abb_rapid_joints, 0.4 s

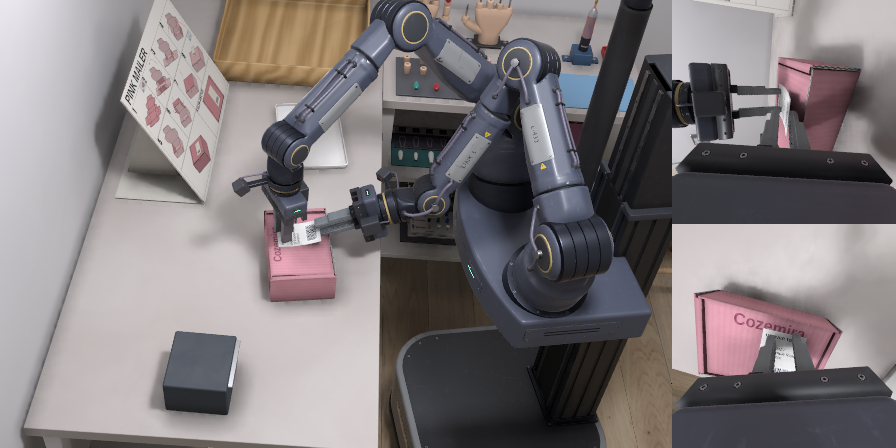R joints -19 53 3 74 -25 62 16, 548 -31 78, 1 0 -100, 31 -95 1, 22. L joints -83 75 -42 123 51 -42 -76, 470 -31 83, 95 -2 -31, -31 1 -95, 12. Torso joints 473. Base. Camera 705 1253 1393, -14 -69 -71, -99 15 5
T_ROB_R: MoveAbsJ [-19.3,53.4,3.4,73.7,-24.8,62.4,16.5], vmax, fine, tool0;
T_ROB_R: g_MoveTo 22.0;
T_ROB_L: MoveAbsJ [-83.3,75.1,-41.7,123.3,50.7,-42.2,-76.0], vmax, fine, tool0;
T_ROB_L: g_MoveTo 12.2;
Set_torso [473.2];
Set_base [0.0,0.0,0.0];

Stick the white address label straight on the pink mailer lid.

T_ROB_R: MoveAbsJ [-19.8,51.4,3.4,77.2,-24.6,61.6,17.4], vmax, fine, tool0;
T_ROB_L: MoveAbsJ [-78.5,63.9,-45.4,136.0,34.3,-46.4,-70.9], vmax, fine, tool0;
T_ROB_L: g_MoveTo 37.6;
